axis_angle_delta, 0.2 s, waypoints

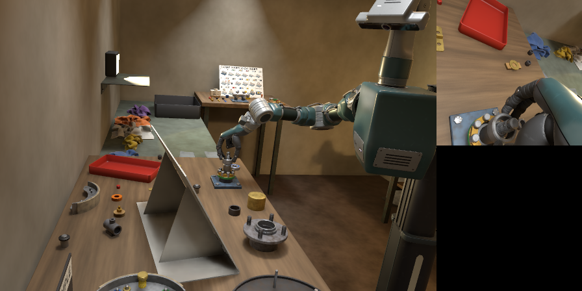R 498 -276 107, 0 4 -100, 93 -36 -1, 34, tips 15 21 125, 23 71 125, 6 70 124, -10 43 56, -22 42 51. Base. Camera 342 1031 555, 14 -95 -29, -98 -17 8

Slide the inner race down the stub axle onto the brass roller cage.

position: -0.1 0.0 -1.1; gripper: 1.9; thumb: 0.1 1.4 -0.3; index: -0.1 -0.6 -0.1; middle: 0.0 -0.7 -0.2; ring: 0.0 -0.1 0.0; little: 0.0 0.0 0.0
base: 0.0 0.0 0.0
